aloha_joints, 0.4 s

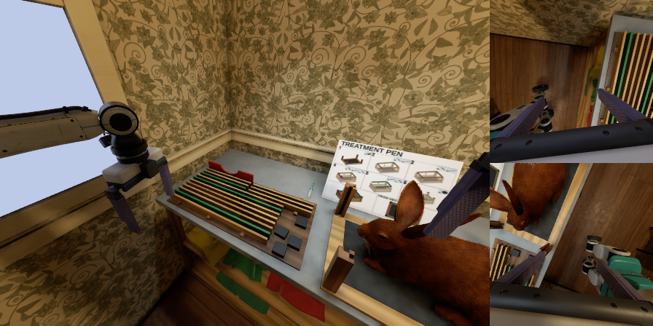R joints 145 53 -110 119 130 -97 -27, 318 -222 1158, 0 0 -100, -100 1 0, 128. L joints 123 68 -116 107 103 -91 -54, 419 360 1023, 0 0 -100, 100 -1 0, 128. Torso joints 381. Base. Head 14 31. Camera 156 23 1374, 83 21 -51, 25 -97 0
[2.151, 1.185, -2.031, 1.869, 1.791, -1.590, -0.947, 1.00, 2.535, 0.933, -1.926, 2.086, 2.265, -1.695, -0.468, 1.00, 0.381, 0.000, 0.000, 0.000, 0.253, 0.535]

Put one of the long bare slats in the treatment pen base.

[2.151, 1.184, -2.030, 1.869, 1.792, -1.591, -0.945, 1.00, 2.536, 0.938, -1.925, 2.090, 2.266, -1.697, -0.467, 1.00, 0.381, 0.111, -0.009, -0.171, 0.253, 0.536]
